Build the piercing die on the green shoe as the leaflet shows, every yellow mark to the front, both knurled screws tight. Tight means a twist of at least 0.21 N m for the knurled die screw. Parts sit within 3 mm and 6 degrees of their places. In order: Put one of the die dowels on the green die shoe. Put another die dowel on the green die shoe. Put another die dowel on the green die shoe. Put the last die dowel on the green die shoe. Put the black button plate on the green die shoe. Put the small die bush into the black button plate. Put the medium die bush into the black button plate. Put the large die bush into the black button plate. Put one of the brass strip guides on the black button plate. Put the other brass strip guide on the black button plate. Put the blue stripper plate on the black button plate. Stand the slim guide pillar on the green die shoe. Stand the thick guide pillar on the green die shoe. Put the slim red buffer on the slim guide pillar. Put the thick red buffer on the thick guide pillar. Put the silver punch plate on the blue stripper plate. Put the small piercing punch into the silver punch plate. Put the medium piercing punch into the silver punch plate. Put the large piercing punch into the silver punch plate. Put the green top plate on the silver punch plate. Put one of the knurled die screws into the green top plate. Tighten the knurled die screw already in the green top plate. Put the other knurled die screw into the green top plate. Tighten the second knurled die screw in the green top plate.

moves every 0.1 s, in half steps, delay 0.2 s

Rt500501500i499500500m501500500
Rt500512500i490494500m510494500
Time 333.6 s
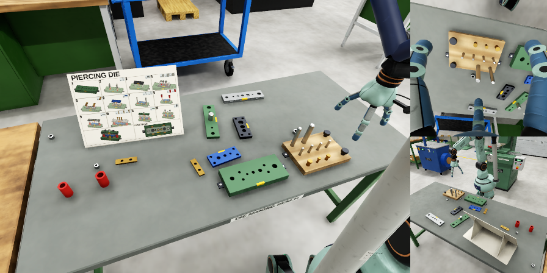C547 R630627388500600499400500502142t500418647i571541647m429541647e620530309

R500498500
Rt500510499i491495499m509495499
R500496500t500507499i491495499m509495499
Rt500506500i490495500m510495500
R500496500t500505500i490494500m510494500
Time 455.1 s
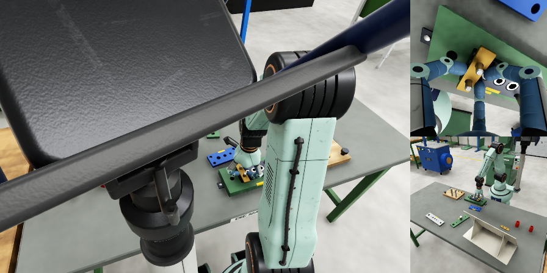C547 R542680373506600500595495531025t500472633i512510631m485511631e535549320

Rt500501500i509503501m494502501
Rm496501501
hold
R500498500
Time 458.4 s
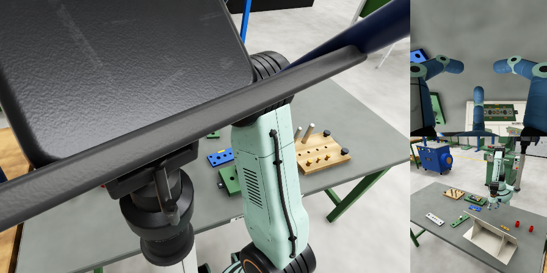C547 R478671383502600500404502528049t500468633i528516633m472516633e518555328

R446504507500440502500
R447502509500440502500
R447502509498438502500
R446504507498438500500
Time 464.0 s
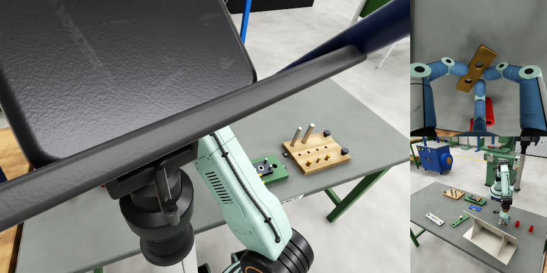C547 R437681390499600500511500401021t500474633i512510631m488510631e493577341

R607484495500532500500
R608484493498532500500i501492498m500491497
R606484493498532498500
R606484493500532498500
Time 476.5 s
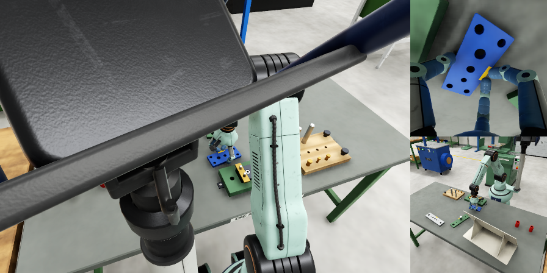C547 R524687403500600500458500591045t500453646i511520641m491520641e531562343

R504450497500512500500
R507454493498520500500
R509468492498526500500i491479491m510477489
R511476490500532500500
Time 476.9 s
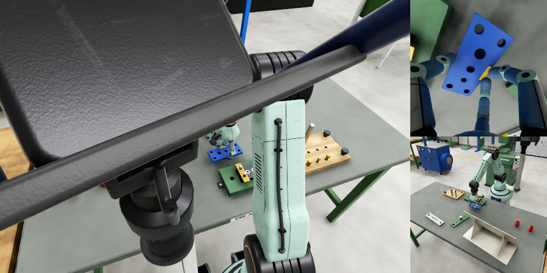C547 R525680402500600500462499593045t500453646i511520641m491520641e531558338

R512478488500538500500
R514476486498542500500
R516476483498546500500i492478491m510476488
R516476483500550500500
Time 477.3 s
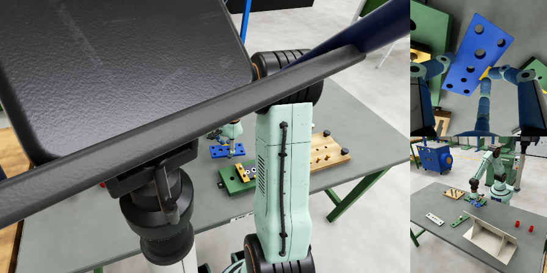C547 R527674400500600501490499599045t500453646i511520641m491520641e532555334

R516476483500550500500
R516478483498550500500
R516480485498550500500
R518480483498550500500
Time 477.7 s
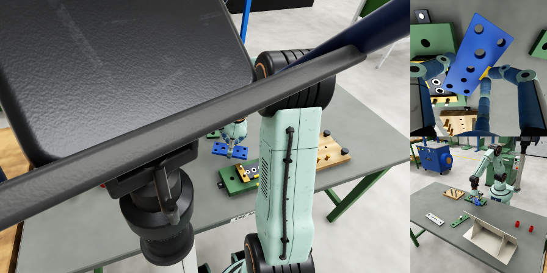C547 R531669396500600501527500596045t500453646i511520641m491520641e534552329

R518480483498550500500
R516480483498552502500
R516482483500550502500i493477491
R518482483500552500500
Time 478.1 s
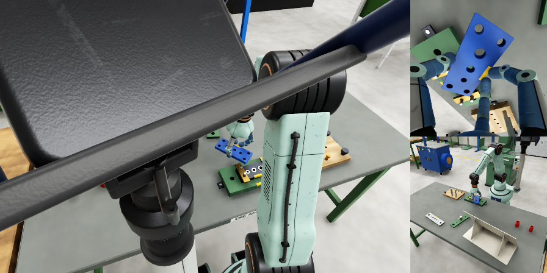C547 R534666393500600500558500581045t500453646i511520641m491520641e535550324

R516484483498552500500m509475489
R516484483498550500500
R516486483498550500500
R518486483500552500500
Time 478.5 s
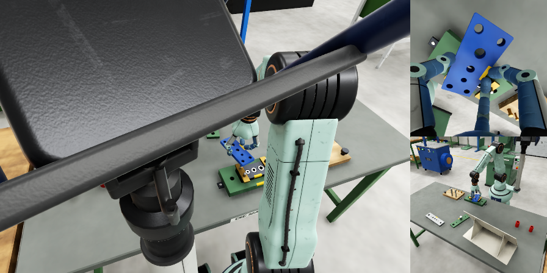C547 R538663389499600500587501549045t500453646i512519641m491519641e536548320

R516488483500552502500
R516488483500552502500
R518490483500552500500
R518492483500552500500
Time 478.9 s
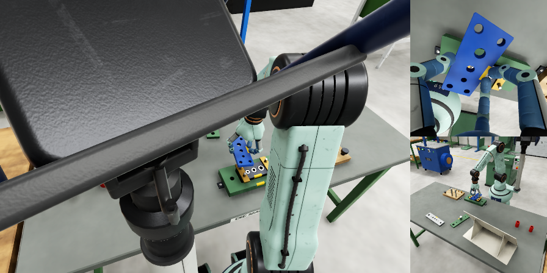C547 R541661385499600500599501511045t500453646i512519641m491519641e536547316

R516490483500550500500
R516492483498552500500i494477491m508475488
R516494483498552502500
R518494483500552502500
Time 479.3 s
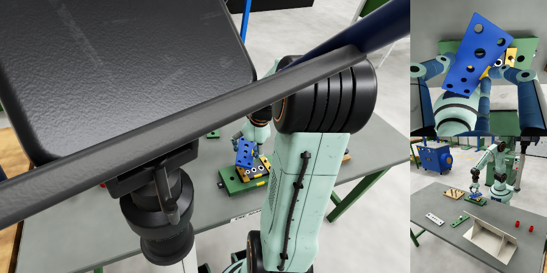C547 R545660382500600501596501472045t500453646i512519641m491519641e536546312

R518494483500550500500
R516496483500550500500m507474489
R516498483500550500500
R514498484500548500500
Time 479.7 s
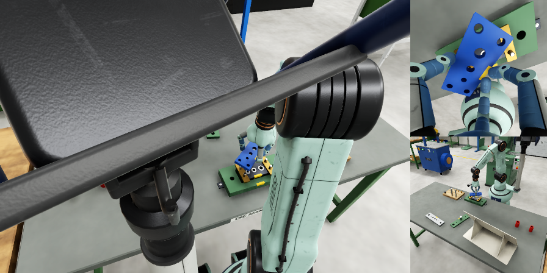C547 R549659378499600500577501437045t500453646i512519641m491519641e536545309

R512498486500542500500
R512498488500536500500
R511504490500532500500i495476492
R507512491500526500500
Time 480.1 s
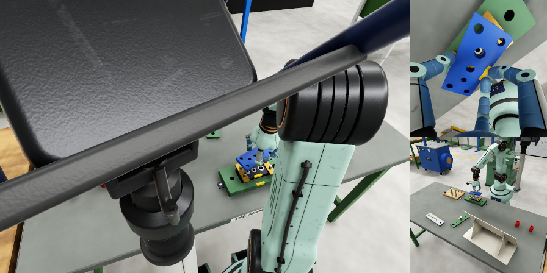C547 R551660375500600501551501414045t500453646i512519641m491519641e536545307

R505522493500518500500
R506530497500512500500
R504528499502506500500
R500522498m506474489
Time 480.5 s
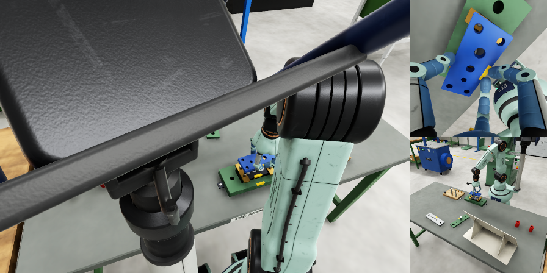C547 R553664373500600500535500406045t500453646i512519641m491519641e536545308

R498508498
R500500500
hold
hold
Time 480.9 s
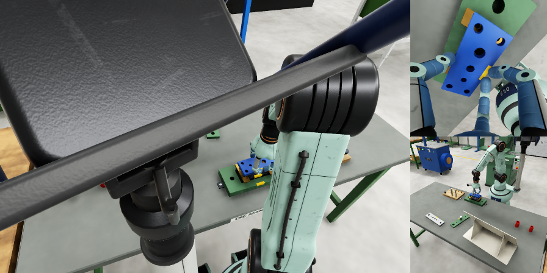C547 R553669373500600501533501406045t500453646i512519641m491519641e537546312

R498496500498502498500i496476491m505473489
R498498502495502497500
R499500504495502497500
R499500504495502495500
R498504500
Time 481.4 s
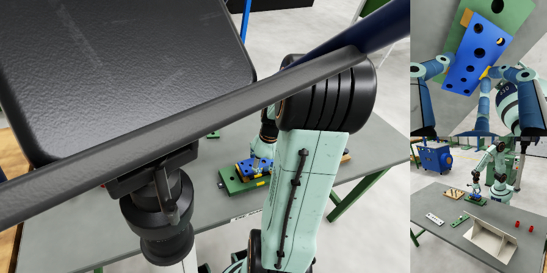C547 R553669373502600498532498405045t500452646i512519641m491519641e537546313

R498508500498500498500
R498510500
R500512500
R500512500
